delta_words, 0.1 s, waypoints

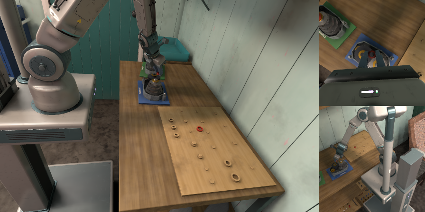R 59 417 879, 34 87 35, 71 1 -71, 22. Base. Camera 1341, 9 59 80, 99 -15 0

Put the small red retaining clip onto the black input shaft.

R left 13 up 1 away 15 ccw 1 close 22 B500500500
